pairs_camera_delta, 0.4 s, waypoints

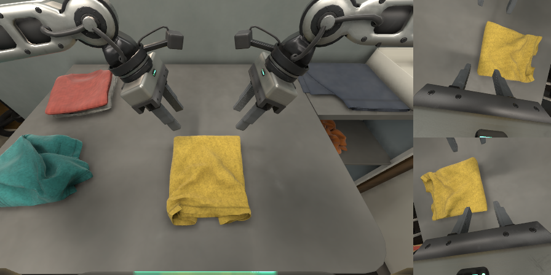R 77 -51 389, -42 55 72, -1 -79 61, 50. L -70 -50 389, 42 56 72, -1 79 -61, 50. Base. Head 0 53. Camera 1170, 0 -61 -80

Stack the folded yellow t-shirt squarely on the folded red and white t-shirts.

R: position x=-14 y=+51 z=+64 rotation rx=-4.6 ry=+1.2 rz=-0.5 | L: position x=+12 y=+52 z=+63 rotation rx=-4.3 ry=-1.3 rz=+0.5 | base forward=+0 left=+0 turn_left=+0.0 | head pan=+0.1 tilt=+0.0
